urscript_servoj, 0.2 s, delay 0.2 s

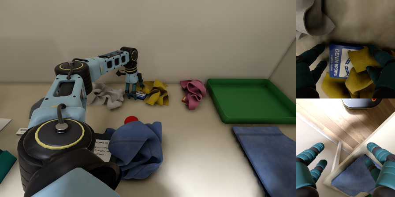R joints 91 55 -75 126 100 -103 -18, 368 -169 960, 0 0 -100, -1 100 0, 76, tips 19 -46 131, 19 46 131, -19 46 131, -19 -46 131. L joints 68 73 -75 55 93 -80 -167, 460 596 796, 5 -8 -100, 85 53 0, 75, tips 18 46 131, 19 -46 131, -19 -46 131, -19 46 132. Torso joints 611. Base. Head 50 42. Camera 107 65 1318, 48 57 -67, 77 -64 0
servoj([1.5861, 0.9578, -1.3011, 2.2041, 1.7469, -1.7897, -0.3111]) # right
rq_move(80) # right
set_thumb([0.019, -0.046, 0.131]) # right
set_index([0.019, 0.046, 0.131]) # right
set_middle([-0.019, 0.046, 0.131]) # right
set_ring([-0.019, -0.046, 0.131]) # right
servoj([1.1789, 1.2714, -1.3058, 0.9600, 1.6295, -1.3929, -2.9213]) # left
rq_move(83) # left
set_thumb([0.018, 0.046, 0.131]) # left
set_index([0.019, -0.046, 0.131]) # left
set_middle([-0.019, -0.046, 0.131]) # left
set_ring([-0.019, 0.046, 0.132]) # left
set_torso([0.611])
set_base([0.000, 0.000, 0.0000])
set_head([0.8714, 0.7314])

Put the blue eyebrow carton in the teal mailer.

servoj([1.5863, 0.9553, -1.3017, 2.2020, 1.7466, -1.7903, -0.3106]) # right
set_thumb([0.019, -0.047, 0.131]) # right
set_index([0.019, 0.047, 0.131]) # right
set_middle([-0.019, 0.047, 0.131]) # right
servoj([1.1762, 1.2680, -1.3060, 0.9544, 1.6303, -1.3887, -2.9235]) # left
rq_move(137) # left
set_thumb([0.018, 0.033, 0.132]) # left
set_index([0.019, -0.035, 0.131]) # left
set_middle([-0.019, -0.035, 0.131]) # left
set_ring([-0.019, 0.035, 0.132]) # left
set_base([0.000, 0.000, -0.0005])
